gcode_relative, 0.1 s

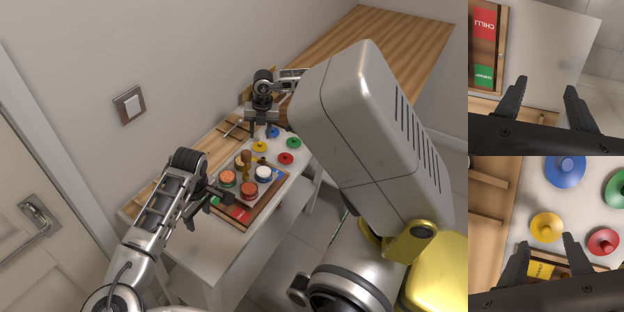R 489 -313 70, 0 1 -100, -86 -51 0, 44. L 415 90 123, 2 -1 -100, -1 100 -1, 50. Base. Camera 92 358 777, 42 -55 -72, -80 -59 -2

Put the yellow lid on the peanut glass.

T2 G91 G1 X1.6 Y4.9 Z-0.2 A0.0 B0.3 C0.0 S50.3
